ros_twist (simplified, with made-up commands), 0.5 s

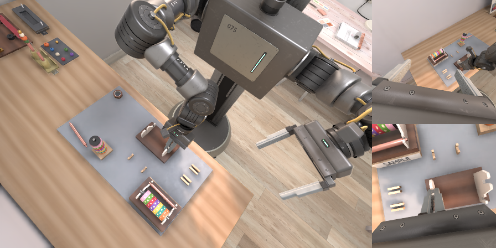R 509 2 864, 43 -2 -90, -6 -100 0, 5. L 494 245 1194, 64 -42 -64, -70 -66 -27, 110. Camera 718 86 1566, -43 -12 -89, -59 79 18

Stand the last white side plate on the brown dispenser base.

right_twist: {linear: {x: -0.010, y: -0.001, z: 0.002}, angular: {x: 0.01, y: 0.04, z: 0.02}}
right_gripper: {position: 0.000}
left_twist: {linear: {x: 0.001, y: -0.001, z: 0.000}, angular: {x: 0.00, y: 0.00, z: 0.00}}
left_gripper: {position: 0.110}
